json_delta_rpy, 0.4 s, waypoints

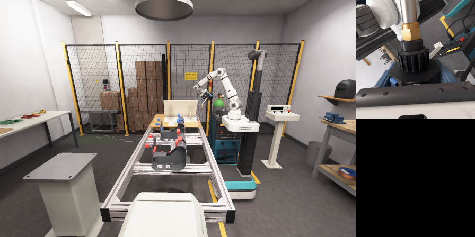R 289 -290 319, -75 23 -61, 40 -57 -71, 78. Base. Camera 734 1636 638, -2 -96 -30, -100 2 0

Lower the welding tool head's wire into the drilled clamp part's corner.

{"arm": {"position": {"x": 42.6, "y": 141.6, "z": 30.8}, "rotation": {"roll": -3.5, "pitch": 0.7, "yaw": -15.9}, "grip": 0.62}, "base": {"forward": -0.2, "left": 0.0, "turn_left": 0.0}}
